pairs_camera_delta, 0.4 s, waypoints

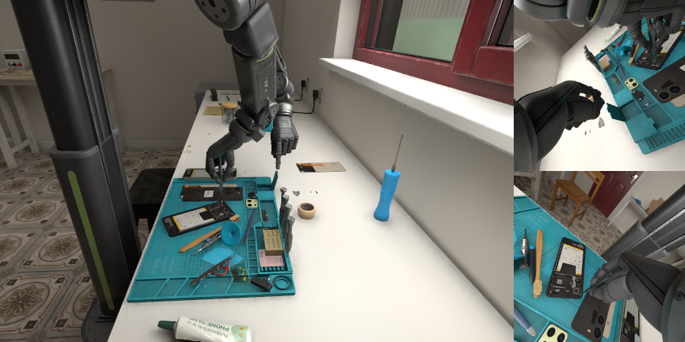R -89 18 729, 0 91 41, -100 3 -5, 3, tips 12 32 104, 20 47 106, 5 48 105, -8 34 52, -18 34 47. L 58 -36 815, -8 89 45, -19 -46 87, 0, tips 28 -65 79, 24 -89 104, 5 -33 54, -8 -32 49, -18 -31 46. Base. Camera 1180, 2 -89 -45

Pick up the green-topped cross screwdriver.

R: position x=+0 y=+1 z=+1 grip=-3 thumb thumb_x=+0 thumb_y=+4 thumb_z=-1 index index_x=+0 index_y=-2 index_z=+0 middle middle_x=+0 middle_y=-2 middle_z=-1 ring ring_x=+0 ring_y=+0 ring_z=+0 little little_x=+0 little_y=+0 little_z=+0 | L: position x=+0 y=+0 z=+0 thumb thumb_x=+0 thumb_y=+0 thumb_z=+0 index index_x=+0 index_y=-3 index_z=-2 middle middle_x=+0 middle_y=+0 middle_z=+0 ring ring_x=+0 ring_y=+0 ring_z=+0 little little_x=+0 little_y=+0 little_z=+0 | base forward=+0 left=+0 turn_left=+0.0
